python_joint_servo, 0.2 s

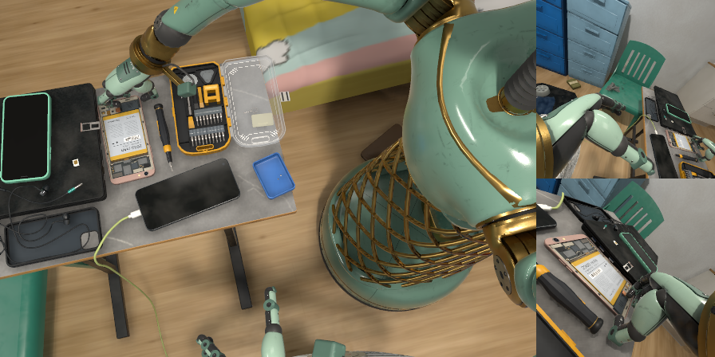R joints 118 7 -10 78 -88 13 82, 539 -247 5, 6 0 -100, 100 3 6, 21, tips 13 16 90, 13 62 92, 6 37 62. L joints 170 22 -14 120 -109 30 150, 425 166 212, 19 -87 -45, -88 -35 32, 81, tips 13 10 103, 18 -89 104, 3 -89 105. Torso joints 420. Camera 398 200 853, -7 -29 -95, -97 22 0
right.servo_j([2.058, 0.126, -0.182, 1.355, -1.535, 0.228, 1.427])
right.gripper.move(0.021)
right.move_thumb(0.013, 0.016, 0.090)
right.move_index(0.013, 0.062, 0.092)
right.move_middle(0.006, 0.037, 0.062)
left.servo_j([2.969, 0.380, -0.250, 2.091, -1.905, 0.527, 2.612])
left.gripper.move(0.081)
left.move_thumb(0.013, 0.010, 0.103)
left.move_index(0.018, -0.089, 0.104)
left.move_middle(0.003, -0.089, 0.105)
torso.move(0.420)

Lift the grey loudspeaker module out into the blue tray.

right.servo_j([2.054, 0.131, -0.174, 1.357, -1.508, 0.223, 1.395])
right.move_thumb(0.013, 0.015, 0.091)
